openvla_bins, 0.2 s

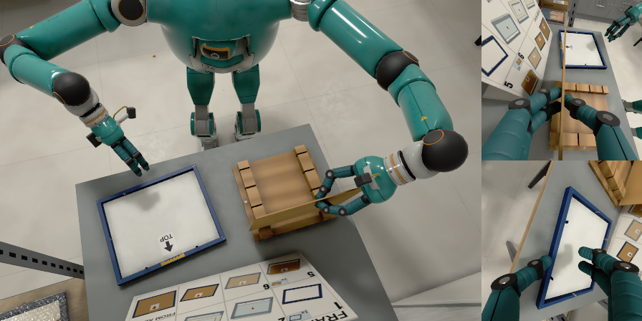R -269 11 843, 42 71 57, 58 27 -77, 38, tips 0 -23 146, 12 32 147, -12 32 147. L 172 82 681, -70 42 57, -29 -91 31, 0, tips 0 8 144, 12 -6 146, -12 -6 146. Camera 858, 2 -42 -91

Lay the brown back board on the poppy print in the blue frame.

125 122 117 107 125 112 67 128 132 126 128 130 127 128 130 127 123 122 113 131 123 131 0 128 128 128 128 128 128 128 128 128
